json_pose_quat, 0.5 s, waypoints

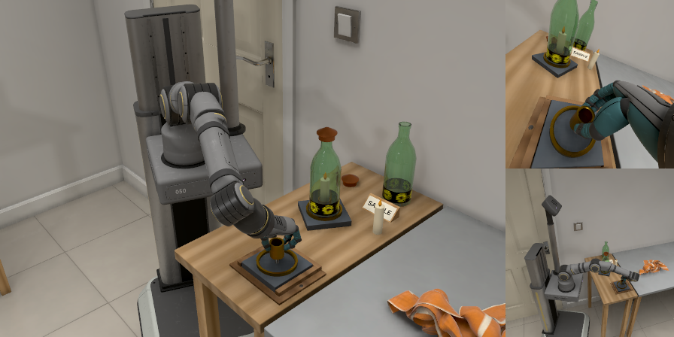R 537 111 72, -34 2 -94, 4 100 1, 24, tips 12 17 104, 20 53 105, 5 53 105. Base. Camera 1392 -170 774, -84 23 -50, 28 96 -4
{"arm": {"position": [0.537, 0.111, 0.072], "rotation": [0.172, -0.019, -0.985, -0.007], "gripper": 0.024, "thumb": [0.012, 0.017, 0.104], "index": [0.020, 0.053, 0.105], "middle": [0.005, 0.053, 0.105]}, "base": [0.000, 0.000, 0.000]}

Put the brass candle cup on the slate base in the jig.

{"arm": {"position": [0.536, 0.110, 0.064], "rotation": [0.141, -0.020, -0.990, 0.001], "gripper": 0.009, "thumb": [0.013, 0.033, 0.101], "index": [0.018, 0.044, 0.102], "middle": [0.004, 0.047, 0.102]}}
